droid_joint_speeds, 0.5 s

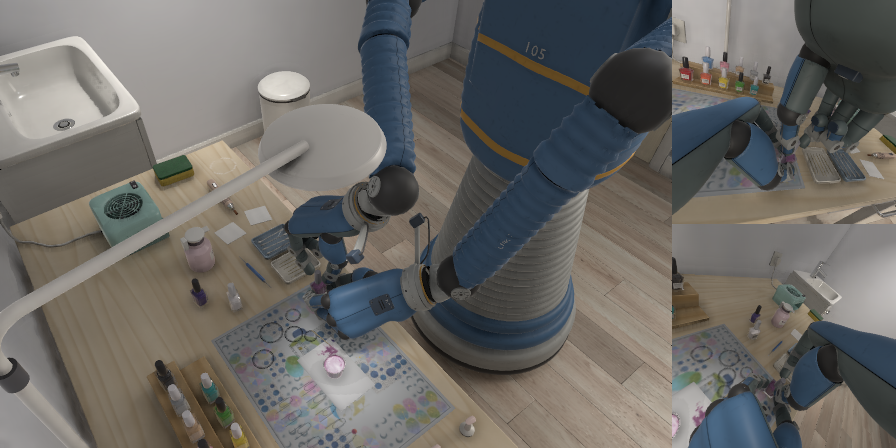R joints 93 -16 53 47 90 89 -48, 769 34 81, 0 -1 -100, 34 -94 1, 7, tips 27 51 198, 29 98 200, 11 70 119, -18 65 107. L joints 100 11 15 86 -51 38 63, 772 48 26, 5 -77 -64, -100 -7 0, 10, tips 27 -49 197, 29 -98 200, 11 -72 101, -19 -69 90. Torso joints 279. Camera 1138 621 932, -40 -57 -72, -81 59 -1

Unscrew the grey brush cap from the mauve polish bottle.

[0.00, 0.00, 0.00, -0.01, 0.00, 0.00, -0.01, 1.00, 0.000, 0.008, -0.001, 0.002, -0.009, 0.001, 0.000, 0.000, 0.000, 0.000, 0.000, 0.000, 0.00, 0.00, 0.00, 0.00, 0.00, 0.00, 0.00, 1.00, 0.000, 0.000, 0.000, 0.000, 0.000, 0.000, 0.000, 0.000, 0.000, 0.000, 0.000, 0.000, 0.000]
